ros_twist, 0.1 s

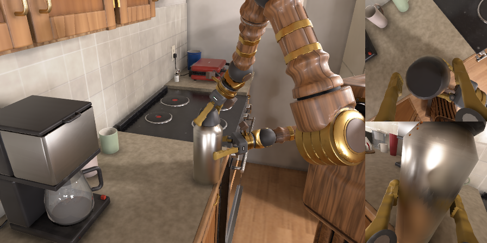R 497 211 131, 28 96 -9, 96 -28 0, 99. L 505 228 258, 47 23 -85, 43 -90 0, 99. Camera -250 702 657, 81 -40 -43, -45 -89 -1

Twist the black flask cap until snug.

right_twist: {linear: {x: 0.000, y: 0.000, z: 0.000}, angular: {x: 0.00, y: 0.00, z: 0.00}}
right_gripper: {position: 0.089}
left_twist: {linear: {x: -0.005, y: 0.000, z: -0.010}, angular: {x: -0.28, y: 0.57, z: -0.02}}
left_gripper: {position: 0.099}
